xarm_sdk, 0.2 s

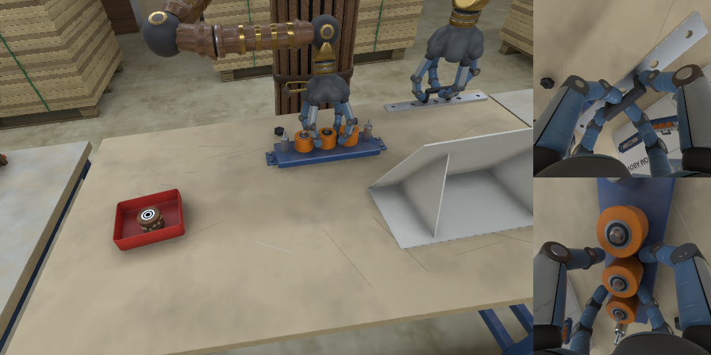R 549 -20 60, 33 4 -94, -75 61 -23, 75, tips 0 -47 179, 47 0 179, 0 47 179, -47 0 179. L 508 288 160, 0 0 -100, -13 99 0, 73, tips 0 47 179, 14 1 166, -1 -46 179, -15 1 167. Base. Camera 1288 -147 612, -72 -6 -69, -1 100 -8
right.set_servo_cartesian([549.4, -20.3, 59.8, -166.2, 13.3, -125.9])
right.set_gripper_position(327)
right.move_thumb(0.0, -47.4, 178.7)
right.move_index(47.4, -0.1, 178.8)
right.move_middle(0.2, 47.3, 178.6)
right.move_ring(-47.3, -0.1, 179.0)
left.set_servo_cartesian([508.1, 287.9, 159.7, 180.0, -0.1, -172.4])
left.set_gripper_position(318)
left.move_thumb(0.0, 47.1, 179.1)
left.move_index(13.8, 0.7, 166.1)
left.move_middle(-0.5, -45.6, 179.0)
left.move_ring(-15.1, 0.7, 166.6)
base.move(0.0, 0.0, 0.0)

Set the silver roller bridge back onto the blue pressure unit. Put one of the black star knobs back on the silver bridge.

right.set_servo_cartesian([548.7, -20.7, 67.1, -166.2, 13.3, -125.9])
right.set_gripper_position(328)
right.move_thumb(0.0, -47.6, 178.7)
right.move_index(47.6, -0.3, 178.9)
right.move_middle(0.1, 48.2, 179.1)
right.move_ring(-47.4, -0.2, 179.1)
left.set_servo_cartesian([507.9, 287.8, 160.7, 180.0, -0.1, -172.4])
left.set_gripper_position(254)
left.move_thumb(-1.0, 19.1, 168.1)
left.move_index(6.0, 1.8, 160.3)
left.move_middle(-1.0, -8.5, 162.9)
left.move_ring(-7.1, 1.7, 160.8)
